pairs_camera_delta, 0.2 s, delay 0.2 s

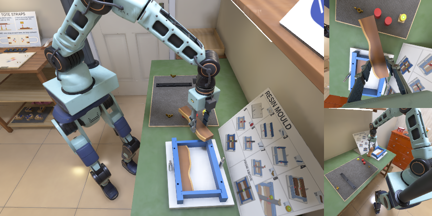R 155 69 733, 5 72 69, 89 -35 30, 49. Base. Camera 709, -4 -72 -70

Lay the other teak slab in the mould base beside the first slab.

position x=-1 y=+72 z=-75 rotation rx=+0.8 ry=+11.3 rz=+10.6 grip=-10
